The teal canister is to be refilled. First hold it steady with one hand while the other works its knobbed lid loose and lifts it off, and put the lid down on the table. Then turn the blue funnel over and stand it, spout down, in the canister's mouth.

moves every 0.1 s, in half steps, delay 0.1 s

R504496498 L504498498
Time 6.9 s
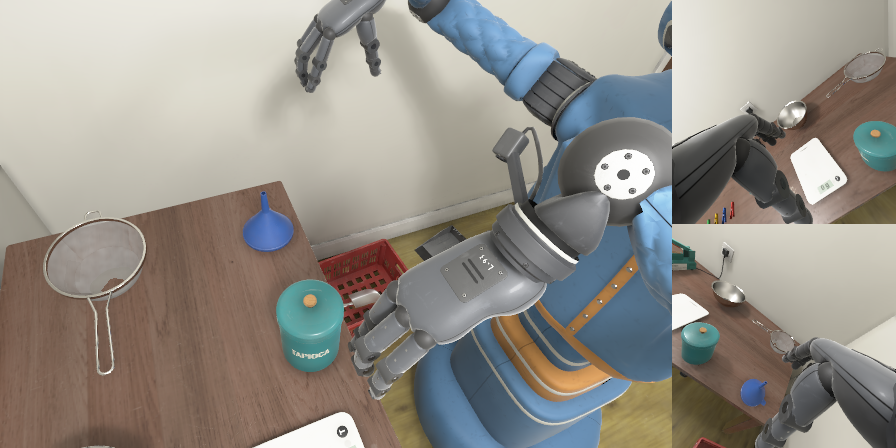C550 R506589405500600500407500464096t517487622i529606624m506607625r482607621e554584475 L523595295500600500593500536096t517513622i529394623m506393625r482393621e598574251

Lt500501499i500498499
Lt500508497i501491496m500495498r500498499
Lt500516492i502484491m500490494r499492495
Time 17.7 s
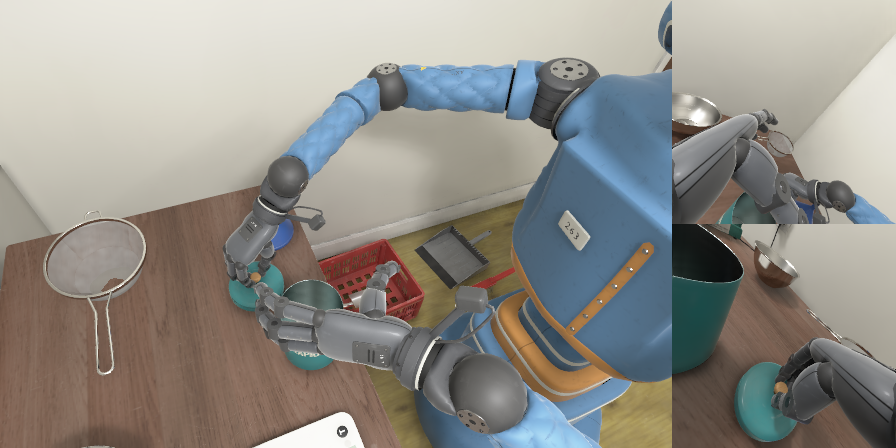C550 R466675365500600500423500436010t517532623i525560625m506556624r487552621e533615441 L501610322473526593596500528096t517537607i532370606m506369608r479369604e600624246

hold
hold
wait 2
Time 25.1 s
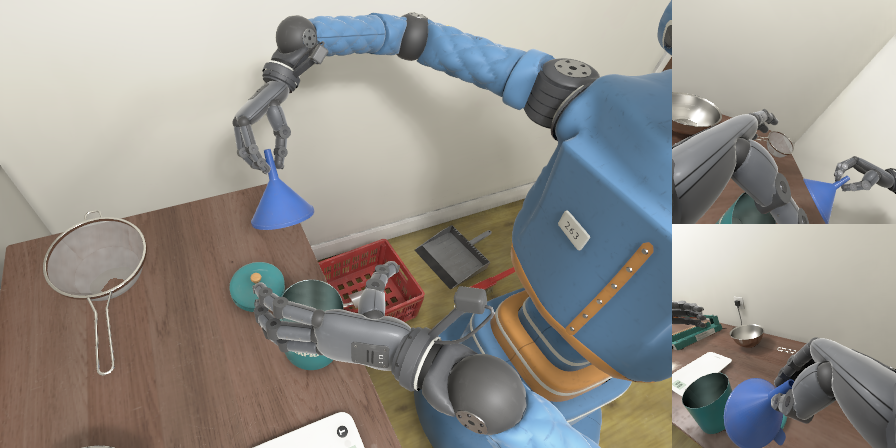C550 R476620385523578442411494455008t517531623i524557625m506555624r487550621e547602470 L500611322473526593596500528096t517537607i532370606m506369608r479369604e600624246

R521502463455506480500t503515496i499488496
R522502460453506481500t502513496i499489496
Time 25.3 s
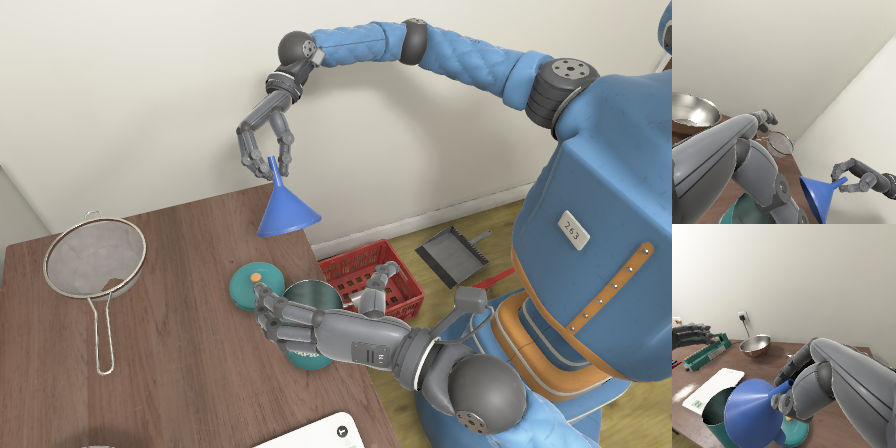C550 R479620381528565429409494459008t517531623i524557625m506555624r487550621e548605471 L500611322473526593596500528096t517537607i532370606m506369608r479369604e600624246

R522502460453506481500
R522502460453504481500
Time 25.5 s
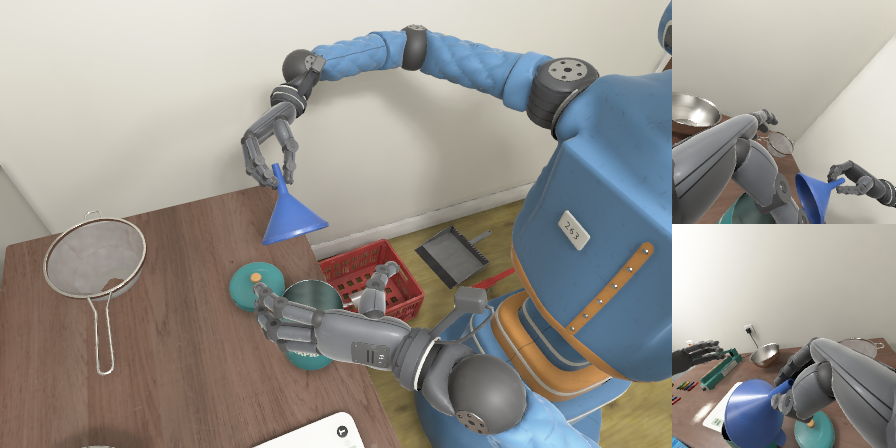C550 R481620376531549418408494462008t517532623i524558625m506555624r487550621e549609472 L500610322473526593596500528096t517537607i532370606m506369608r479369604e600624246

R524502460453504481500
R524504458455506480500t503514496
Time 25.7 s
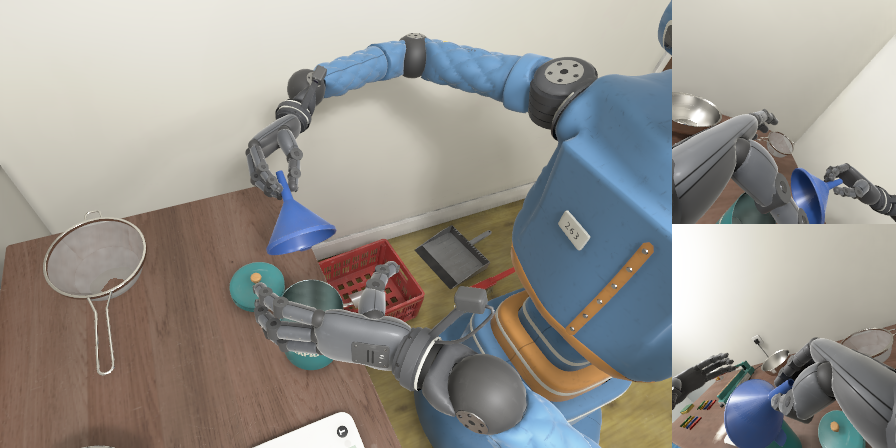C550 R483620372532531411407494464008t517531623i524557625m506555624r487550621e550614473 L500610322473526593596500528096t517537607i532370606m506369608r479369604e600624246

R524504458454506478500t503513496e505582476
R524504458455504480500e511604465
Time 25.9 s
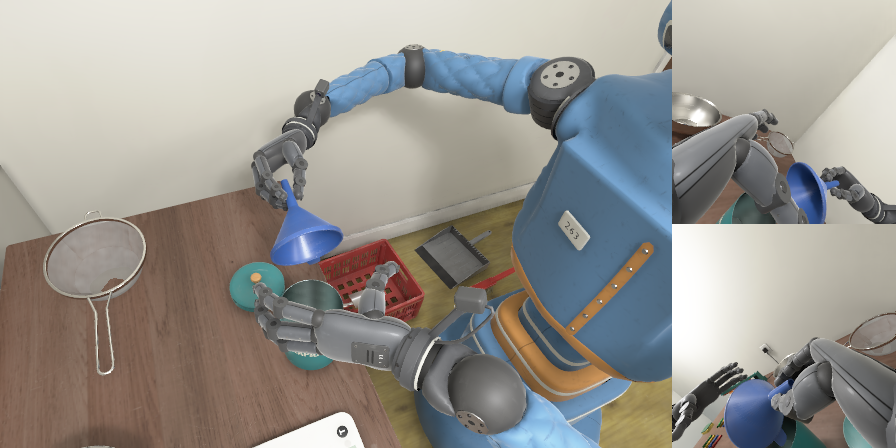C550 R485620367532513406406496467008t517532623i524557625m506555624r487550621e551620472 L500610322473526593596500528096t517537607i532370606m506369608r479369604e600624246

R523506462457504481500t503514496e516608456
R520504466463504483500t503513496m500498499e519600453
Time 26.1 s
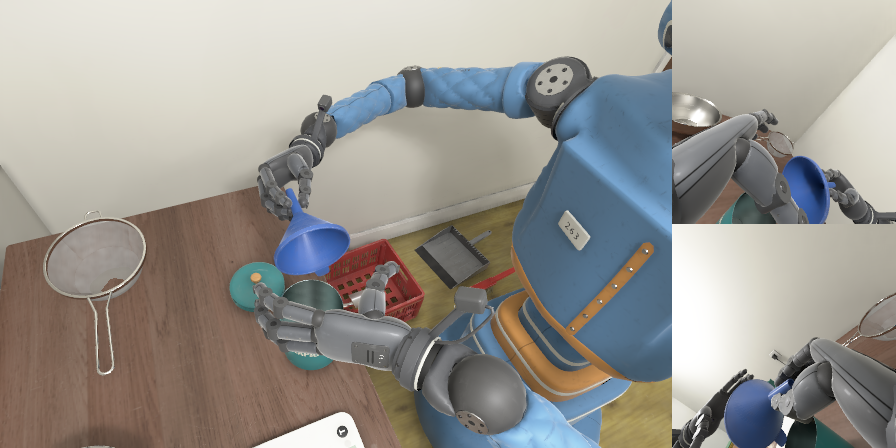C550 R488620362531495405405498469008t517531623i524557625m506555624r487550621e552630469 L500611322473526593596500528096t517537607i532370606m506369608r479369604e600624246

R516500476473504487500e517574458
R511500485482502494500e511546469
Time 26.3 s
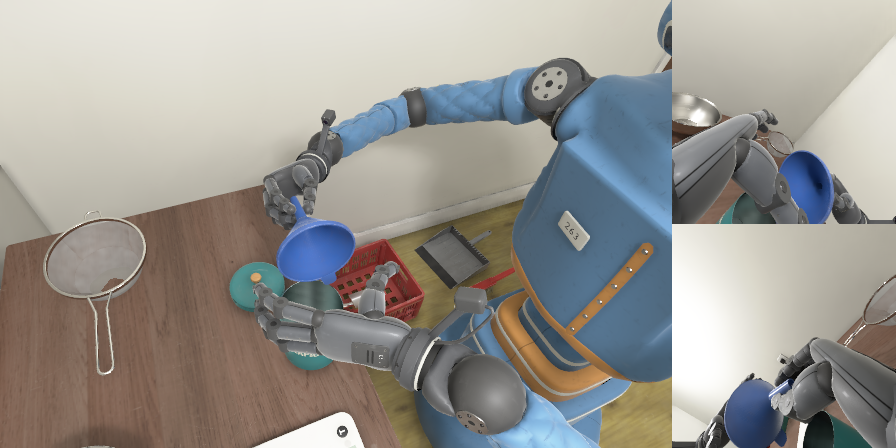C550 R489621359528480406404500471008t517531623i524557625m506555624r487550621e555641464 L500611322473526593596500528096t517537607i532370606m506369608r479369604e600625246

R506498493490500498500e503522481
R503498497497500499500e500510489
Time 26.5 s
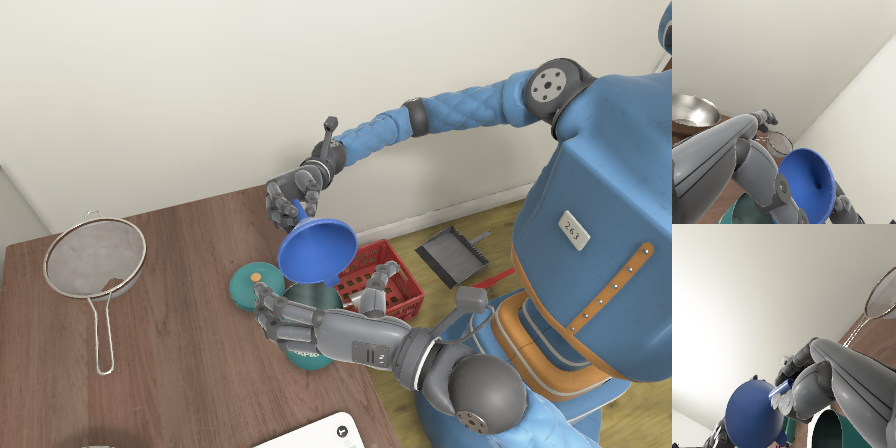C550 R490621358527475407404500472008t517532623i524557625m506555624r487550621e556646461 L500610322473526593596500528096t517537607i532370606m506369608r479369604e600624246

hold
hold
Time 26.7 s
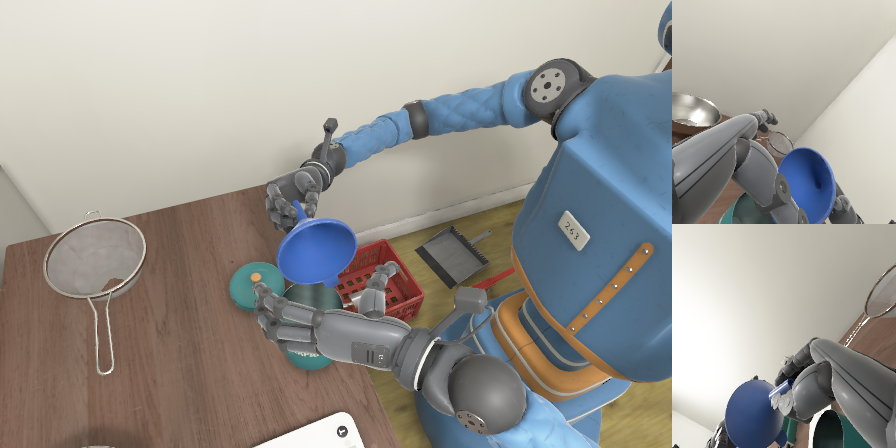C550 R490621358527474407404500472008t517532623i524557625m506555624r487550621e556647461 L500610322473526593596500528096t517537607i532370606m506369608r479369604e600624246

L502504510503500501500t500498501i500502503m500504503r500503503
L500510520505498502500t500495503i499505505m500506505r501506505
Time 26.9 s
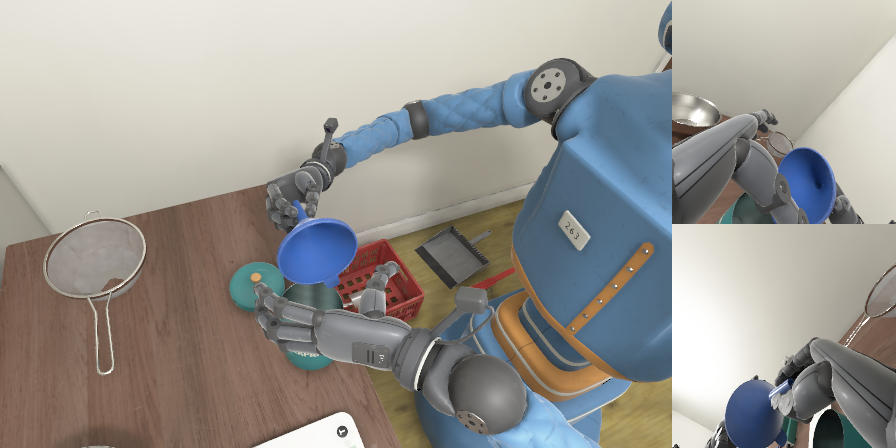C550 R490620358527474407404500472008t517532623i524557625m506555624r487550621e557647460 L500611322473526593596500528096t517537607i532370606m506369608r479369604e600624246

L497514534510496504500
L495516545513496505500t500496504i499506505m500505504r501506505
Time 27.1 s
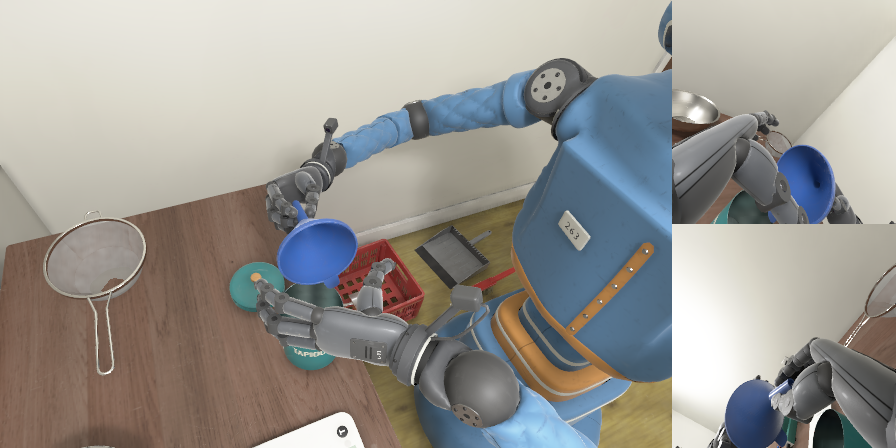C550 R490621358527474407404500472008t517532623i524557625m506555624r487550621e556647460 L500612324472523593596500529096t517534608i531373610m506373611r480373607e600626247

L494516548t500496505i499506504m500505504r501505504
L494510542505498502500t500496505i499506504m500505504r501505504
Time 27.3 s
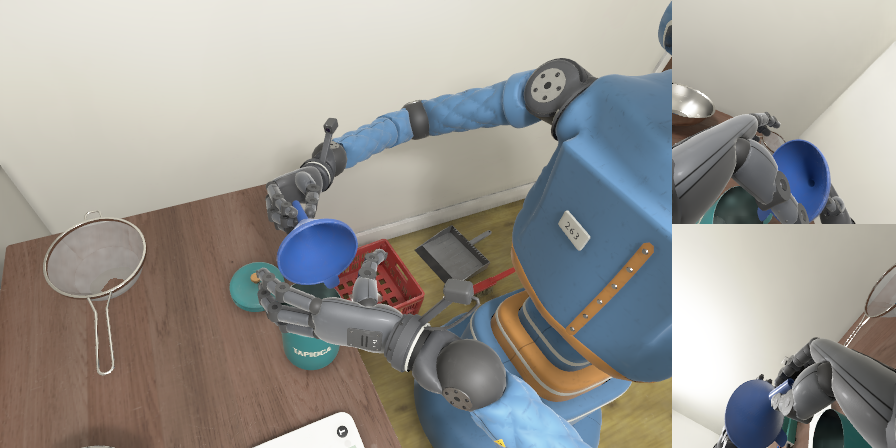C550 R490621358527475407404500472008t517532623i524557625m506555624r487550621e556647460 L499614330470518594595501530096t517531611i531377612m506376613r480376610e598631251

L495504530t500495504i499506504m500505504r501505504
L498502520t500496502m500505503r501505504
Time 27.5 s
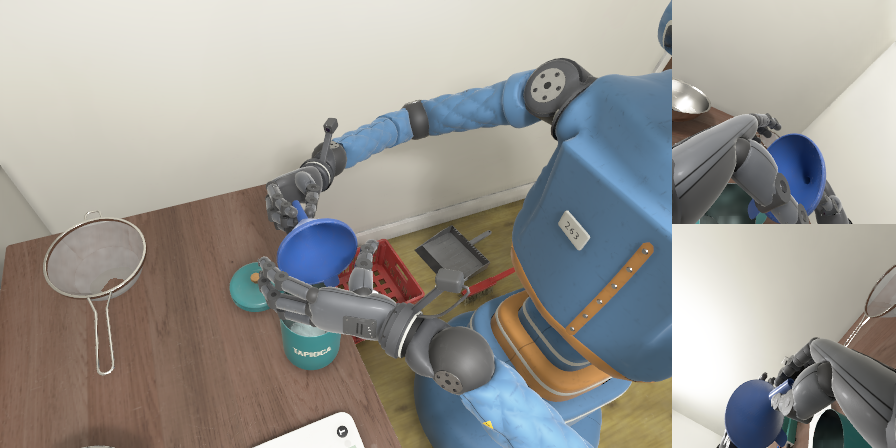C550 R490621358527475407404500472008t517532623i524557625m506555624r487550621e556647460 L498615334470517594595501531096t517529614i531381615m506379616r481379612e597634255

L500498511i500504503m500506504r501505504
Lt500498501i500504503m500505503r501506504
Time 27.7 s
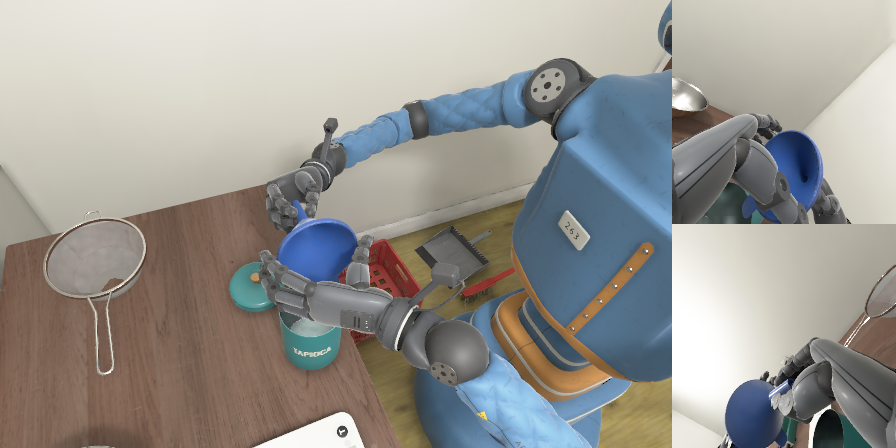C550 R490621358527475407404500472008t517532623i524557625m506555624r487550621e556647460 L497616336470517594595501531096t517526615i530383617m506382618r481382615e596635257

Lt500498501i500504503m500505503r501507504
Lt500497500i499505503m500505503r501507503
